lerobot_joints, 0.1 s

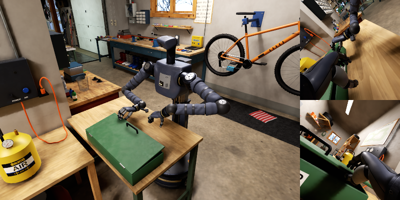R joints 37 36 -84 120 -49 -82 91, 512 -82 133, 79 1 -62, 62 0 79, 20, tips 15 29 125, 21 64 126, 4 64 126, -12 64 122, -27 66 110. L joints 57 73 -72 128 -77 45 139, 371 162 153, 2 -17 -99, -15 97 -17, 62, tips 15 -8 125, 21 -85 126, 4 -85 125, -13 -86 122, -28 -88 110. Torso joints 716. Base. Camera 1134 964 926, -59 -67 -46, -74 67 -2
{"right_j1.pos": 36.6, "right_j2.pos": 36.1, "right_j3.pos": -83.6, "right_j4.pos": 120.0, "right_j5.pos": -49.0, "right_j6.pos": -81.6, "right_j7.pos": 91.4, "right_grip.pos": 21, "right_thumb_x.pos": 14.7, "right_thumb_y.pos": 28.8, "right_thumb_z.pos": 124.6, "right_index_x.pos": 21.0, "right_index_y.pos": 64.0, "right_index_z.pos": 125.7, "right_middle_x.pos": 4.0, "right_middle_y.pos": 64.3, "right_middle_z.pos": 125.7, "right_ring_x.pos": -12.4, "right_ring_y.pos": 64.5, "right_ring_z.pos": 122.0, "right_little_x.pos": -27.2, "right_little_y.pos": 66.4, "right_little_z.pos": 109.6, "left_j1.pos": 57.2, "left_j2.pos": 73.5, "left_j3.pos": -72.1, "left_j4.pos": 127.9, "left_j5.pos": -77.0, "left_j6.pos": 45.3, "left_j7.pos": 139.2, "left_grip.pos": 65, "left_thumb_x.pos": 15.4, "left_thumb_y.pos": -7.9, "left_thumb_z.pos": 124.6, "left_index_x.pos": 20.8, "left_index_y.pos": -85.2, "left_index_z.pos": 125.9, "left_middle_x.pos": 3.8, "left_middle_y.pos": -85.2, "left_middle_z.pos": 125.5, "left_ring_x.pos": -12.7, "left_ring_y.pos": -85.7, "left_ring_z.pos": 121.7, "left_little_x.pos": -27.9, "left_little_y.pos": -87.6, "left_little_z.pos": 109.6, "t1.pos": 716.3, "forward.pos": 0.0, "left.pos": 0.0, "turn_left.pos": 0.0}

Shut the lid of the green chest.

{"right_j1.pos": 35.9, "right_j2.pos": 36.0, "right_j3.pos": -83.8, "right_j4.pos": 119.4, "right_j5.pos": -50.1, "right_j6.pos": -81.5, "right_j7.pos": 92.4, "right_grip.pos": 18, "right_thumb_x.pos": 15.2, "right_thumb_y.pos": 31.6, "right_thumb_z.pos": 123.4, "right_index_x.pos": 20.9, "right_index_y.pos": 64.0, "right_index_z.pos": 125.7, "right_middle_x.pos": 4.0, "right_middle_y.pos": 64.4, "right_middle_z.pos": 125.7, "right_ring_x.pos": -12.4, "right_ring_y.pos": 64.6, "right_ring_z.pos": 121.9, "right_little_x.pos": -27.2, "right_little_y.pos": 66.5, "right_little_z.pos": 109.6, "left_j1.pos": 57.2, "left_j2.pos": 73.5, "left_j3.pos": -72.1, "left_j4.pos": 128.0, "left_j5.pos": -77.0, "left_j6.pos": 45.2, "left_j7.pos": 139.3, "left_grip.pos": 65, "left_thumb_x.pos": 15.0, "left_thumb_y.pos": -8.3, "left_thumb_z.pos": 124.5, "left_index_x.pos": 20.7, "left_index_y.pos": -85.4, "left_index_z.pos": 125.9, "left_middle_x.pos": 3.8, "left_middle_y.pos": -85.2, "left_middle_z.pos": 125.5, "left_ring_x.pos": -12.6, "left_ring_y.pos": -85.8, "left_ring_z.pos": 121.7, "left_little_x.pos": -27.8, "left_little_y.pos": -87.6, "left_little_z.pos": 109.7, "t1.pos": 716.4, "forward.pos": 0.0, "left.pos": 0.0, "turn_left.pos": 0.0}
